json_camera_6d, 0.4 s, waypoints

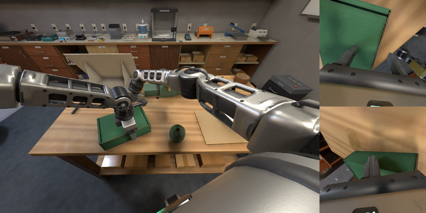R -196 13 612, -48 79 37, 77 18 62, 0. L -136 107 502, -4 64 77, 44 70 -56, 83. Base. Head -24 46. Camera 512, 0 -70 -72
{"right": {"position": [-0.196, 0.013, 0.612], "rotation": [-0.423, -0.580, 0.697, 0.766, 0.182, 0.617], "gripper": 0.000}, "left": {"position": [-0.136, 0.107, 0.502], "rotation": [0.896, -0.320, 0.308, 0.442, 0.700, -0.561], "gripper": 0.083}, "base": [0.000, 0.000, 0.000], "head": [-0.422, 0.800]}

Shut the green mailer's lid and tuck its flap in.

{"right": {"position": [-0.173, -0.038, 0.588], "rotation": [-0.439, -0.567, 0.696, 0.766, 0.168, 0.620], "gripper": 0.015}, "left": {"position": [-0.156, 0.070, 0.462], "rotation": [0.897, -0.314, 0.312, 0.441, 0.691, -0.573], "gripper": 0.070}, "base": [0.000, 0.000, 0.000], "head": [-0.420, 0.800]}
